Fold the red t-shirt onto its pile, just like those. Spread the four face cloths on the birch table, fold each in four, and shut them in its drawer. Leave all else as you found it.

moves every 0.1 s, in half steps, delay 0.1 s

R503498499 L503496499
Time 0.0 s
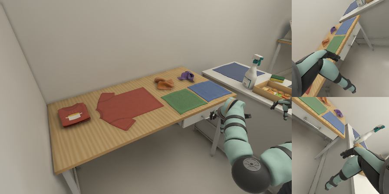C533 R686662440500600500489500599080t513490603i518589604m503590605e737561420 L585651407500600500511500401081t513510603i518411604m503410605e568609313

E507510
E526535
E549566
E566590
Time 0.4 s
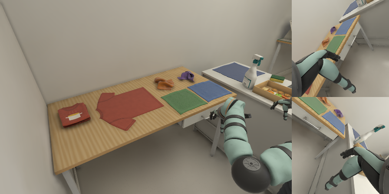C533 R686662440500600500489500599080t513490603i518589604m503590605e737562420 L585651408500600500511500401081t513510603i518411604m503410605e568609313

E570596
E559581
E537550
hold
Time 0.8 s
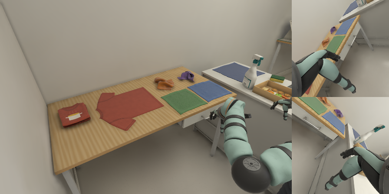C533 R686662440500600500489500599080t513490603i518589604m503590605e737562420 L585651407500600500511500401081t513510603i518411604m503410605e568609313

hold
hold
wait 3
E497498
E479482
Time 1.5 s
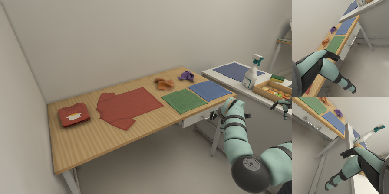C533 R686662440500600500489500599080t513490603i518589604m503590605e737562420 L585651408500600500511500401081t513510603i518411604m503410605e568609313

E449456
E421430
E407418
E414424
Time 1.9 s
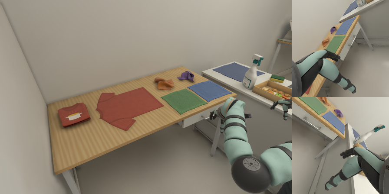C533 R686662440500600500489500599080t513490603i518589604m503590605e737562420 L585651407500600500511500401081t513510603i518411604m503410605e568609313

E441448
hold
hold
hold
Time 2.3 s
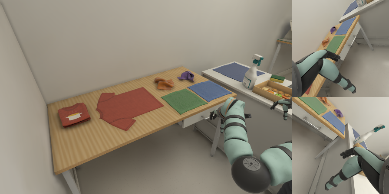C533 R686662440500600500489500599080t513490603i518589604m503590605e737562420 L585651408500600500511500401081t513510603i518411604m503410605e568609313

hold
hold
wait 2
B502502501
B505507503
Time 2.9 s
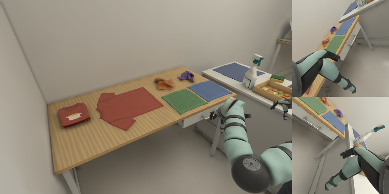C533 R686662440500600500489500599080t513490603i518589604m503590605e737562420 L585651408500600500511500401081t513510603i518411604m503410605e568609313

B510513506
B514519510
R496498501 B518525513
L496500499 B522531515
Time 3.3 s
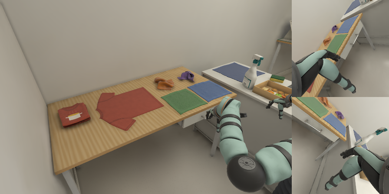C533 R679662443500600500487500599080t513490603i518589604m503590605e730562424 L578650409500600500513500401081t513510603i518411604m503410605e562609314

B525536517
B529540519
B532543521
B534548523
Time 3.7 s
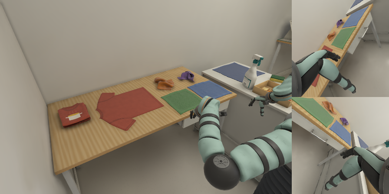C533 R656662451500600500482500598080t513490603i518589604m503590605e708562435 L557650411500600500518500402081t513510603i518411604m503410605e546609316

B535551524
B537553525
B539555527
B540556527
